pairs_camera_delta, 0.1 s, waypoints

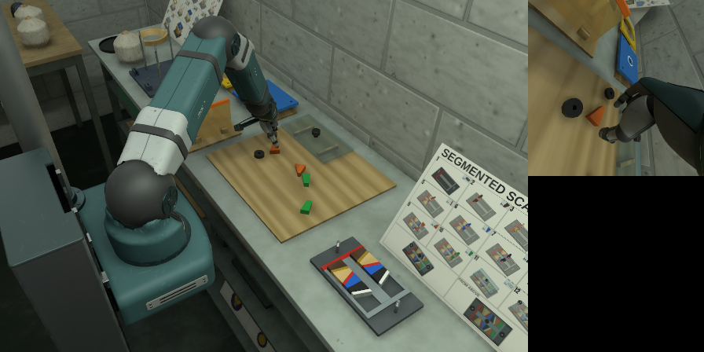R 35 -122 1482, 34 71 62, -7 -64 77, 33, tips 15 14 124, 15 79 126, 7 43 74. Base. Camera 939, -2 -76 -65

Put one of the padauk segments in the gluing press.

position x=-2 y=+9 z=+18 rotation rx=+0.9 ry=-0.1 rz=-1.2 thumb thumb_x=+0 thumb_y=-1 thumb_z=+0 middle middle_x=+0 middle_y=+0 middle_z=+0 | base forward=+0 left=+0 turn_left=+0.0
